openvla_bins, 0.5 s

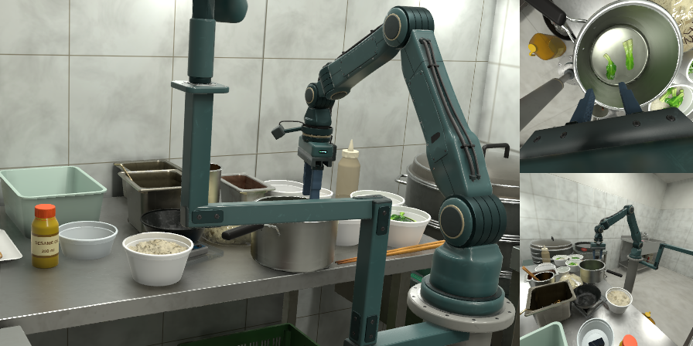R 114 45 1682, -8 97 23, -22 -24 95, 44. Camera 1409, 7 -97 -24

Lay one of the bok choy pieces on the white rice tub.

104 181 149 133 68 114 102
